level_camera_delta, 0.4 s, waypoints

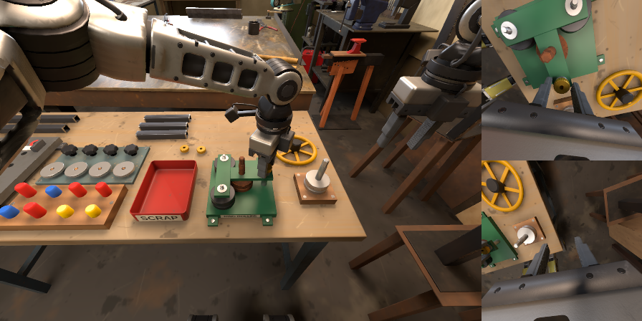R 323 251 299, 0 100 0, 99 0 -10, 50. L 63 345 316, 0 100 0, 49 0 87, 38. Base. Head 0 46. Camera 1233, 0 72 70, 100 0 0

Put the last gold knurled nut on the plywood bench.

R500500500 L500500500500607500500 B500500500 E500499
